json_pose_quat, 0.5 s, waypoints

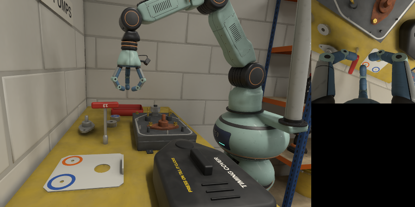R 533 64 1066, 1 -1 -100, -4 100 -1, 30, tips 0 -24 133, 19 11 133, -19 11 132. Base. Camera 555 743 1161, -19 -96 -21, -98 18 5
{"arm": {"position": [0.533, 0.064, 1.066], "rotation": [0.004, -0.019, 1.000, -0.003], "gripper": 0.030, "thumb": [0.000, -0.024, 0.133], "index": [0.019, 0.011, 0.133], "middle": [-0.019, 0.011, 0.132]}, "base": [0.000, 0.000, 0.000]}

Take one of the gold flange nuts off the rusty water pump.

{"arm": {"position": [0.457, 0.059, 1.061], "rotation": [-0.001, 0.034, 0.999, -0.003], "gripper": 0.028, "thumb": [0.000, -0.022, 0.133], "index": [0.019, 0.011, 0.132], "middle": [-0.019, 0.011, 0.133]}}
